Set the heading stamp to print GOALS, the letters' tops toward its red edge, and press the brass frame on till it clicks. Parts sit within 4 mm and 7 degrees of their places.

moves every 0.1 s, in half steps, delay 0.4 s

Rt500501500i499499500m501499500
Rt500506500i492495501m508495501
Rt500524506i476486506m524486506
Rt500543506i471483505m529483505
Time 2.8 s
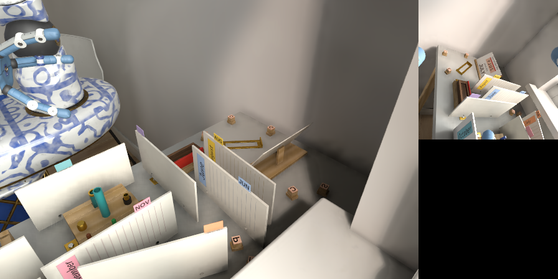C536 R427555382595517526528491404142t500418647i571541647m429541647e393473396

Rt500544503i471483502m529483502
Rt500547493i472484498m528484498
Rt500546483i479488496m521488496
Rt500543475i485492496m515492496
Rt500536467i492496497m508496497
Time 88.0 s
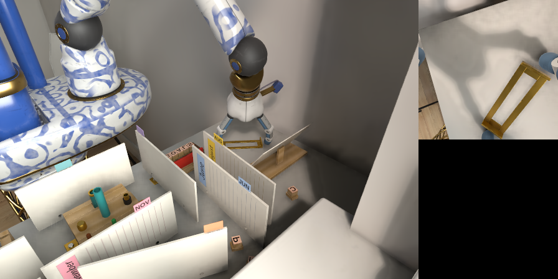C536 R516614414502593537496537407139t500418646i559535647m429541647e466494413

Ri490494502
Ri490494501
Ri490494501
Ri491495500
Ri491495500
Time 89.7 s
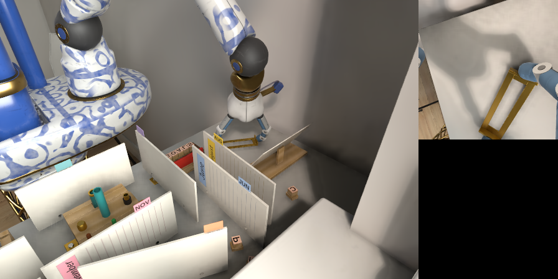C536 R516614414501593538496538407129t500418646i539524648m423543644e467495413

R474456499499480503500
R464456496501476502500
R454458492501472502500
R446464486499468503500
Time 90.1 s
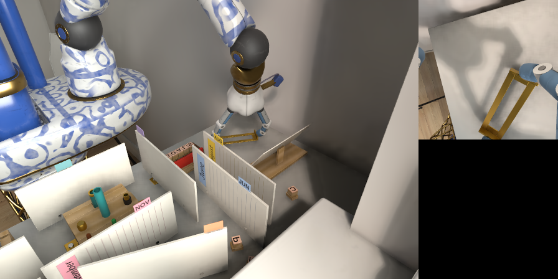C536 R515609414500593538498538407129t500418646i539524648m423543644e464492415

R442472483499468503500
R440484478499468503500
R439492474499470503500
R442500471499474503500
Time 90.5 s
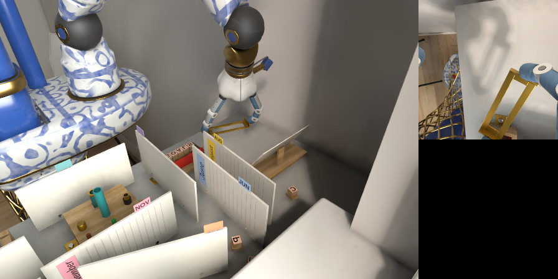C536 R508599413493593536514537408129t500418646i539524648m423543644e458486418

R445502467499478503500e480494486
R453504466500482500500
R458504467500488500500
R465504470
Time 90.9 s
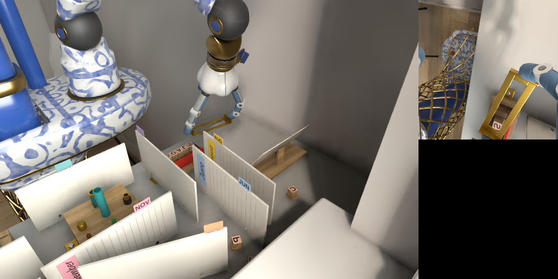C536 R494595408484593533535536414129t500418646i539524648m423543644e453482418

R472502476
R481502484
R488502490
R493500494
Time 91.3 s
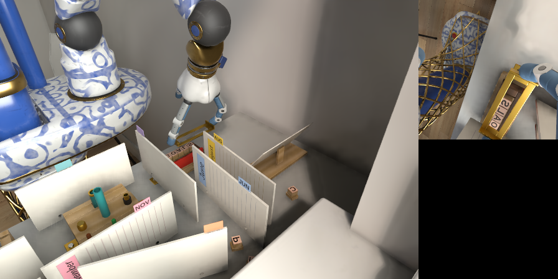C536 R484596401480593530547536419129t500418646i539524648m423543644e449481416

hold
hold
hold
R497504499
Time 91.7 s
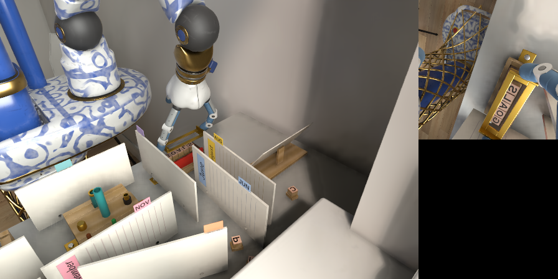C536 R479597397480593530547536419129t500418646i539524648m423543644e447481414

R497510497
R494512496
R494512496
R495510498
R497510497
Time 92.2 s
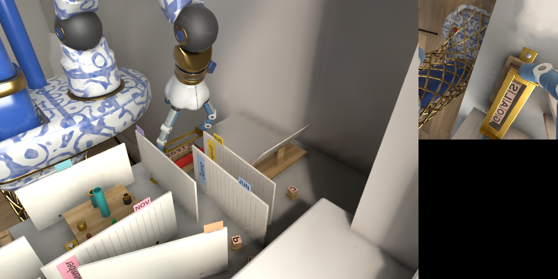C536 R478597397479593530547536419129t500418646i539524648m423543644e447481414

hold
R500504500
hold
hold
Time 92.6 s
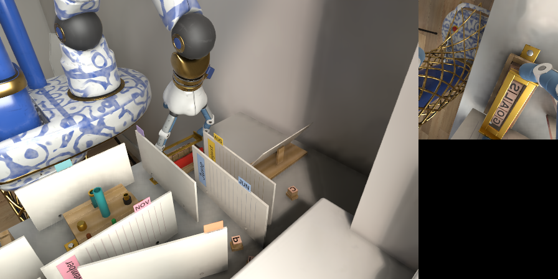C536 R477599396479593530547536419129t500418646i539524648m423543644e448482413

hold
R496500500500498500500
R494502500500496500500
hold
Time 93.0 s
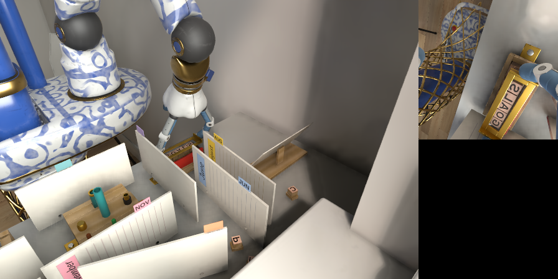C536 R477601396479593530547536419129t500418646i539524648m423543644e448482412

hold
hold
hold
R502500499
R502504499
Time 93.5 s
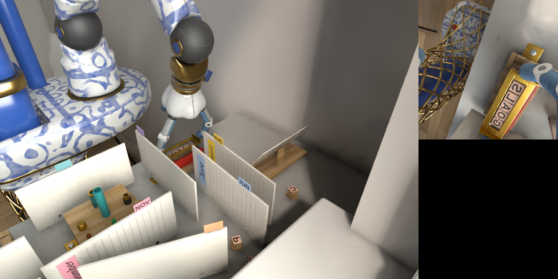C536 R476601396479593530548536420129t500418646i539524648m423543644e448482412

R500506500
R500508500
R500510500
hold
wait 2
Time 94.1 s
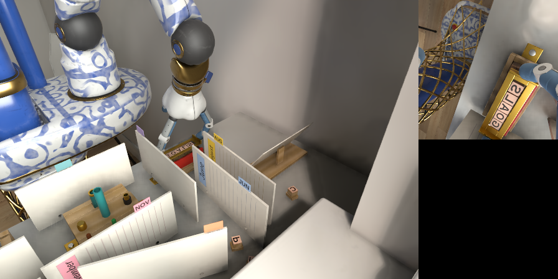C536 R477602395479593530548537420129t500418646i539524648m423543644e449483412

R500504500
R500508500
R500508500
R500508500
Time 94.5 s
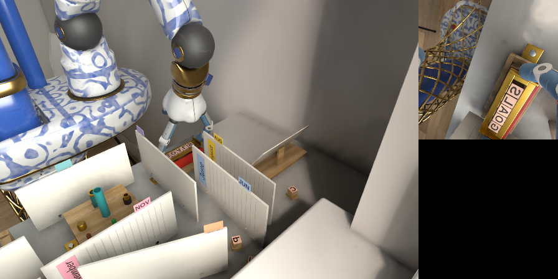C536 R477603395479593530548536420129t500418646i539524648m423543644e450483411

hold
hold
Ri510506500m500501500
Rm500501500
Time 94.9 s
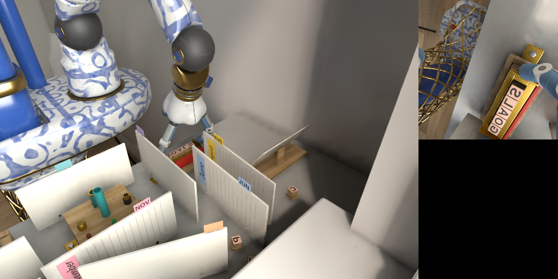C536 R477605395479593530548537420129t500418646i539524648m422543644e450484411

Ri510506500m501500500
Ri510505499m501499500
Ri506503500
Ri502501500
hold
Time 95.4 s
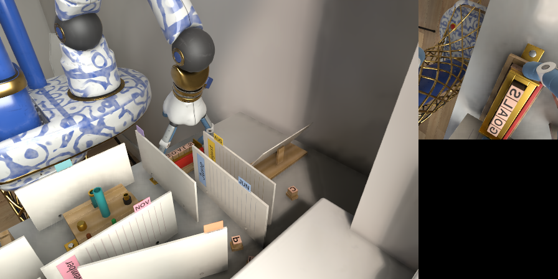C536 R477605395479593530548536420134t500418646i545528648m422544644e450484411

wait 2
R500494500
R500486500
R499482503496496495500
R497482503491492493500
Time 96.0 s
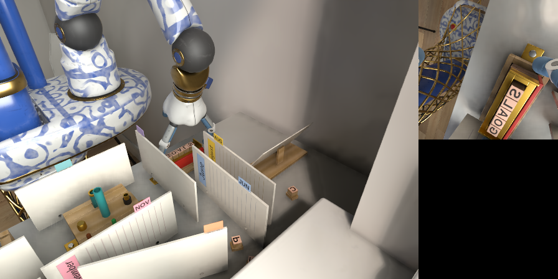C536 R477605395479593530548536420139t500418646i552532648m422543643e450484411

R498482505485490489500i500499499
R498486507482488486500i501499499
R498492507484488487500
R498498505487492488500
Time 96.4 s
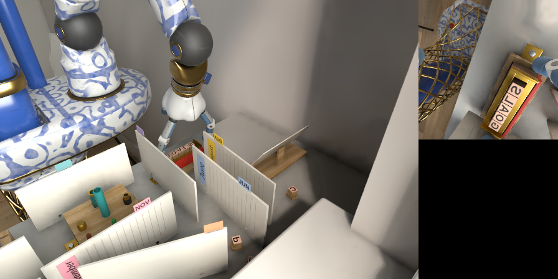C536 R476602396481594527550533420139t500418646i552532648m422543643e449482412

hold
R500500500497498499500
hold
hold
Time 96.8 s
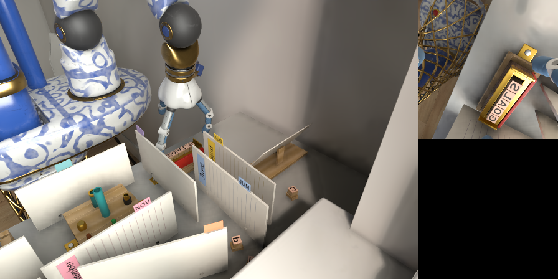C536 R476600396488598515560519422139t500418646i553531647m422543643e443477419

Ri494496500m507498503
Rm511496503
Rm510496503
Rm509495501
Rm509495501
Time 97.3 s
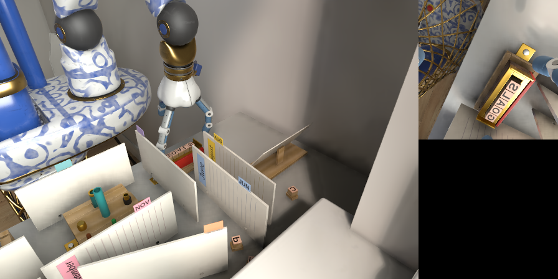C536 R476600397490599512561516422139t500418646i553531647m422543643e442476421

Rm509495500
Rm508495500
hold
hold
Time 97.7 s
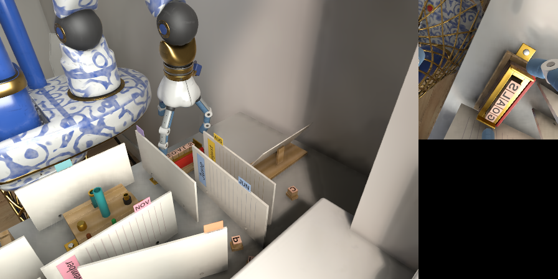C536 R476600397490599512561516422127t500418646i548527647m434538647e442476421

hold
hold
R493502492
R484506485
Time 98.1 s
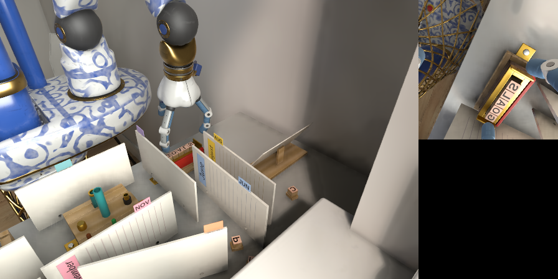C536 R476600397490599512561516422118t500418646i547527647m444532647e442476421

R483508483500502500500
R489508487
R493506492
R497504497
hold
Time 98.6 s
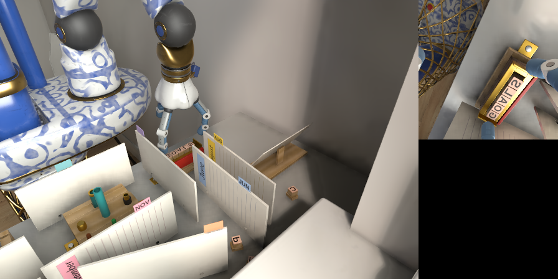C536 R475601395490599512561516422118t500418646i547527647m445532647e441476420

hold
hold
R500502500
R500506500
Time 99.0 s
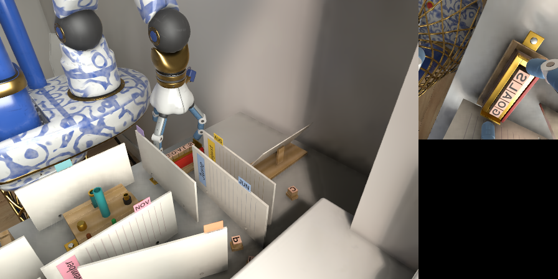C536 R473602393490599512560516422118t500418646i547527647m445532647e442477419

R500508500
R500508500
R500508500
R500510500i499500500m501500500
Ri498501501m502501500
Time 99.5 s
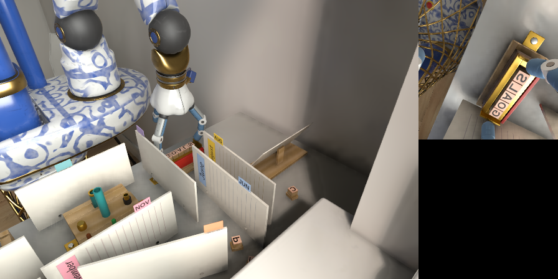C536 R473603393490599512560516422118t500418646i547527647m445532647e442477418

Ri498502501m503501499
Ri498503502m504502499
Ri497504502m505502500
Ri497505502m506503501
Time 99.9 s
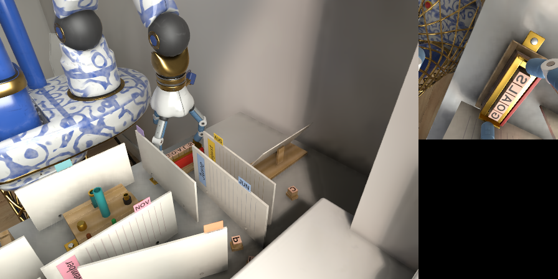C536 R473604393491599512560515422118t500418646i548526646m444531647e442477418

R500510500501500502500i496506502m506502502
R500512500
R500514500
R500516500i500500499m501499501
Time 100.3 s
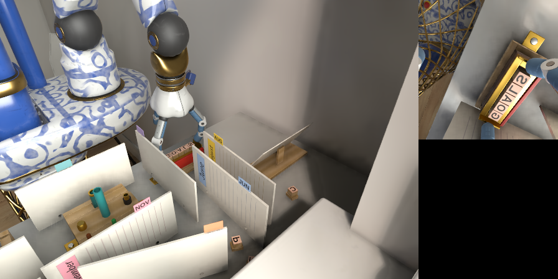C536 R473604393491599512560515422118t500418646i548526647m444532645e442477418

Ri499500498
Ri499501497m503498501
Rm504499501
Ri498504501m505500501
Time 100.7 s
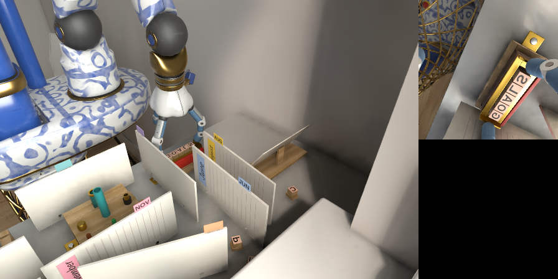C536 R473604393492599512560514422118t500418646i547527647m444532646e442477418

R498514501i497505504m506501501
R499520503506500504500
R497528503507500506500i499501503m501501500
R497530503i498501503m502502501
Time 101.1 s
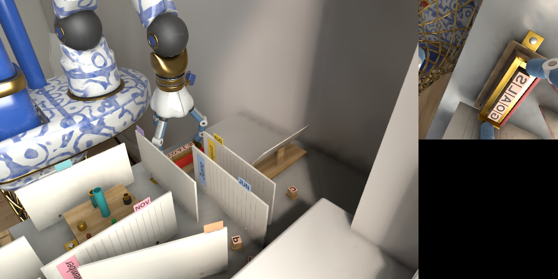C536 R473605393492599511560514422118t500418646i548526644m444531646e442477418

R497530503i499501502m503503501
Rm505504503
Rm506506503
Rm507507504
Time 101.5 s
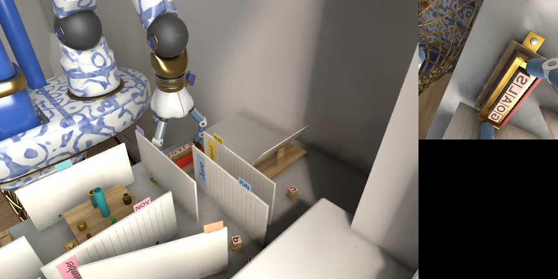C536 R473605393492599512561514422118t500418646i548526645m444531646e443477418

R498530505
R498528505
R497518503511500511500
R497504503513500512500
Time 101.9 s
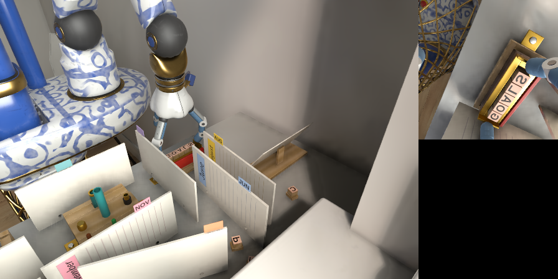C536 R473605393492599511560513421117t500418646i548525645m444530646e442477418

R500484504
R503460507
R507440512
R509432518m503501500
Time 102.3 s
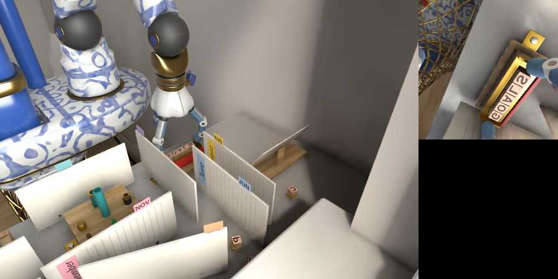C536 R473605393490599511560514421118t500418646i548526645m445533648e443477418

R508448516
R504476509
hold
hold
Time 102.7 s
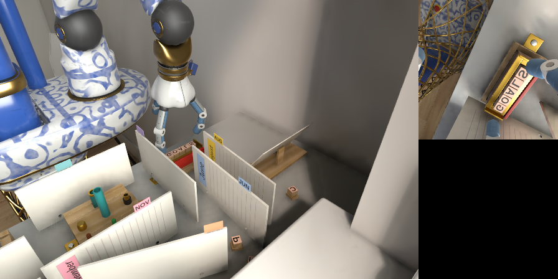C536 R473597395487598515559520422117t500418646i547527647m450538650e440475422

R500490500t500508500i517510500m485499497
R501476502499500498500t500502500i522513500m480502497
R502450506494500496500t500498500i521512499m481503497
R504424509490500491500
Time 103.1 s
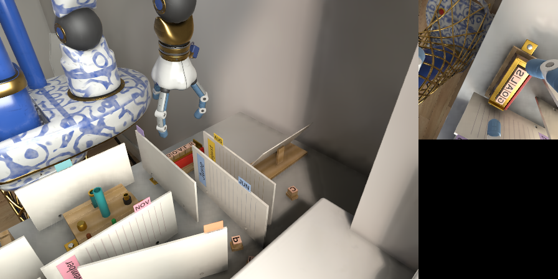C536 R474590397486598515559520422116t500418646i547527647m451538649e437473425

R504414516484500487500
R504422518481500484500m498501500
R506448515486500486500
R505476507493500492500
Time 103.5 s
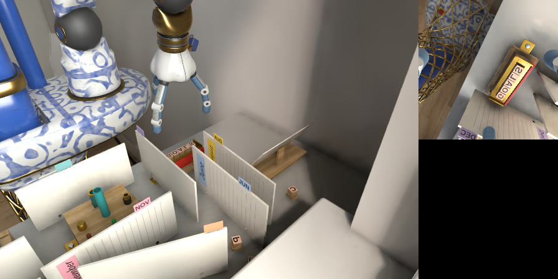C536 R475584397488598513559518422140t500420647i567539647m433539647e433471429

R503492501
hold
hold
hold
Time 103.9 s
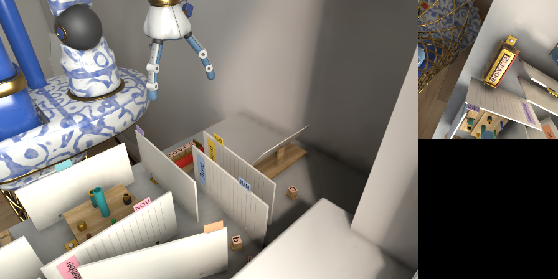C536 R476568400499600501561502420142t500418647i571541646m429541646e418468441

hold
hold
hold
hold
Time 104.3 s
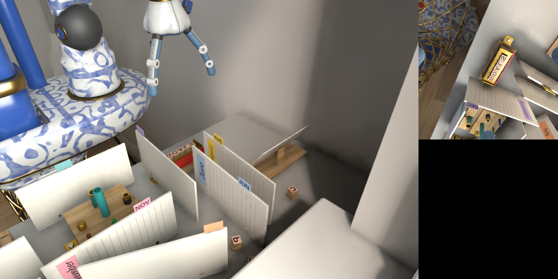C536 R476567400500600500561500420142t500418647i571541646m429541646e417467442

hold
hold
hold
hold
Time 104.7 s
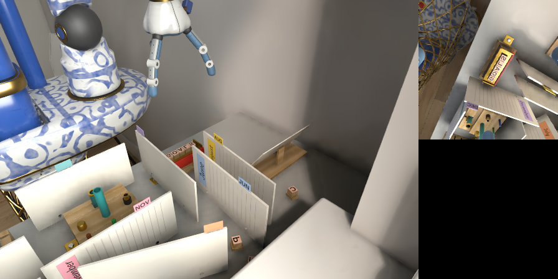C536 R476567400500600500561500420142t500418647i571541646m429541646e417467442

hold
hold
hold
hold
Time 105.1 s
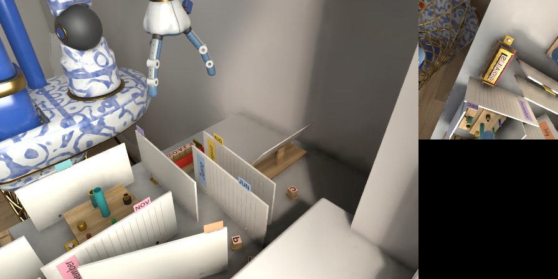C536 R476567400500600500561500420142t500418647i571541646m429541646e417467442

done
